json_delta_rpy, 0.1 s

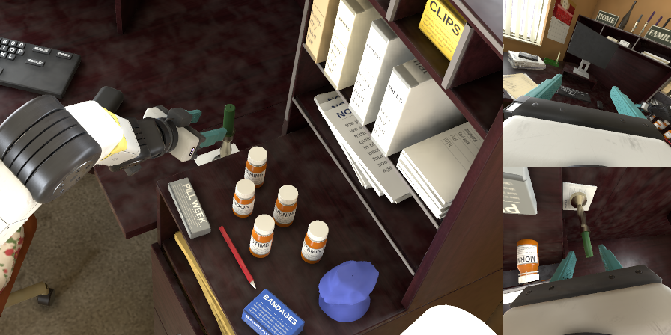R 359 -815 928, 32 -76 -56, 92 39 0, 54. L 549 -81 1130, 62 -78 -8, -75 -62 22, 110. Camera -506 -354 2148, 49 -33 -81, -46 -89 8

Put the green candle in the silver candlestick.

{"right": {"position": {"x": -3.7, "y": 8.1, "z": 7.7}, "rotation": {"roll": -0.1, "pitch": 0.1, "yaw": 0.1}, "grip": 0.76}}
